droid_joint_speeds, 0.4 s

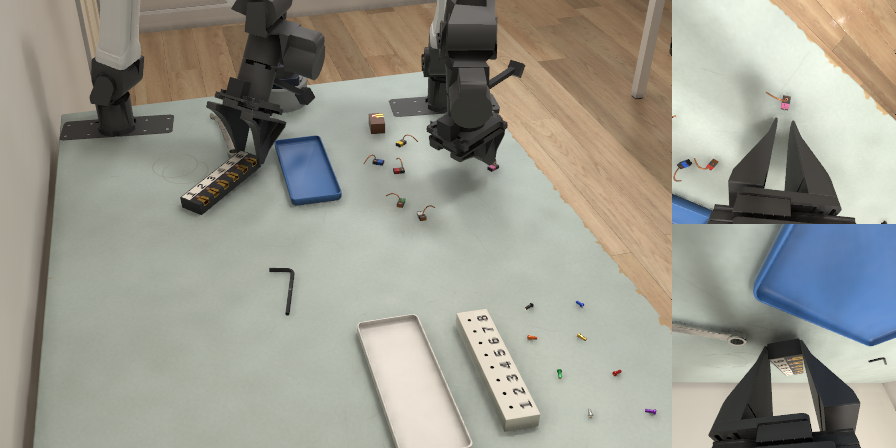R joints 64 13 112 63 120 105, 234 -60 26, 40 -33 -85, 63 77 -1, 40. L joints 8 9 117 60 96 -49, 308 315 34, -9 11 -99, 84 54 -1, 17. Camera 1439 -38 731, -81 8 -58, 11 99 -2

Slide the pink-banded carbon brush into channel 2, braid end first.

[0.01, 0.02, 0.04, -0.02, 0.06, 0.09, 0.53, 0.00, 0.00, 0.00, 0.00, 0.00, -0.01, 0.77]
